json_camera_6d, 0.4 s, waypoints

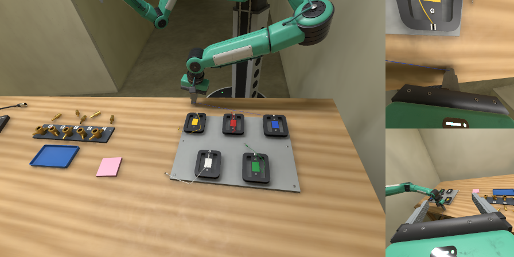R -337 -576 828, 37 76 -54, -90 43 -2, 110. L 5 -124 879, -5 61 79, -95 -27 15, 0. Camera 586, -13 -66 -74
{"right": {"position": [-0.337, -0.576, 0.828], "rotation": [-0.213, -0.496, -0.842, -0.904, 0.426, -0.022], "gripper": 0.110}, "left": {"position": [0.005, -0.124, 0.879], "rotation": [-0.309, 0.746, -0.590, -0.950, -0.274, 0.152], "gripper": 0.000}}

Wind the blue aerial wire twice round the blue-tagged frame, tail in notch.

{"right": {"position": [-0.337, -0.576, 0.828], "rotation": [-0.213, -0.496, -0.842, -0.904, 0.427, -0.022], "gripper": 0.110}, "left": {"position": [-0.002, -0.140, 0.863], "rotation": [-0.309, 0.746, -0.590, -0.950, -0.274, 0.151], "gripper": 0.000}}
